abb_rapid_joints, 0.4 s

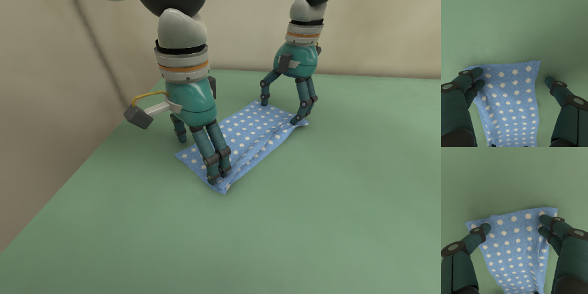R joints 83 29 -81 58 -93 75 -1, 561 -100 17, 0 -1 -100, -69 -72 1, 82, tips 0 -50 146, 12 49 146, -12 49 146. L joints 80 42 -85 107 -104 75 129, 383 77 17, 0 0 -100, 70 72 0, 104, tips 0 61 145, 12 -60 146, -12 -60 147. Torso joints 484. Base. Head 7 46. Camera 188 10 242, 69 8 -72, 12 -99 0
T_ROB_R: MoveAbsJ [83.1,29.1,-81.3,57.9,-93.0,75.2,-0.6], vmax, fine, tool0;
T_ROB_R: g_MoveTo 81.8;
T_ROB_R: Set_thumb [0.0,-49.8,145.5];
T_ROB_R: Set_index [11.5,48.9,145.8];
T_ROB_R: Set_middle [-11.5,49.3,146.5];
T_ROB_L: MoveAbsJ [79.8,42.1,-85.5,107.1,-103.9,74.7,128.9], vmax, fine, tool0;
T_ROB_L: g_MoveTo 103.7;
T_ROB_L: Set_thumb [0.0,60.9,145.2];
T_ROB_L: Set_index [11.5,-60.0,146.4];
T_ROB_L: Set_middle [-11.5,-59.7,146.5];
Set_torso [484.4];
Set_base [0.0,0.0,0.0];
Set_head [6.9,45.7];

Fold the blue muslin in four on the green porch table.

T_ROB_R: MoveAbsJ [83.7,29.7,-81.1,58.9,-92.7,76.0,-0.2], vmax, fine, tool0;
T_ROB_R: g_MoveTo 81.6;
T_ROB_R: Set_thumb [0.0,-49.6,145.5];
T_ROB_R: Set_index [11.5,48.9,146.5];
T_ROB_R: Set_middle [-11.5,49.4,146.5];
T_ROB_L: MoveAbsJ [80.5,42.6,-84.9,107.8,-103.0,75.4,129.1], vmax, fine, tool0;
T_ROB_L: g_MoveTo 103.6;
T_ROB_L: Set_thumb [0.0,61.5,145.9];
T_ROB_L: Set_index [11.5,-59.6,146.4];
T_ROB_L: Set_middle [-11.5,-59.6,146.6];
Set_base [0.0,-0.1,0.0];
